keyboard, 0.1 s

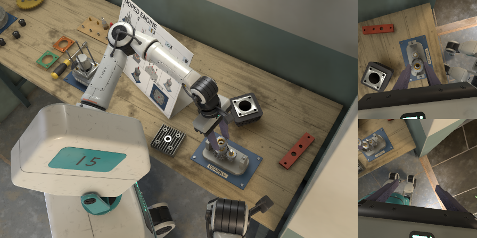R 20 911 171, 0 100 0, 35 0 -93, 128. L 21 1081 538, 16 98 -13, -65 0 -76, 44. Base. Camera 1202, -9 86 50, 99 11 0

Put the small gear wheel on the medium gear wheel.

L> f2 x10
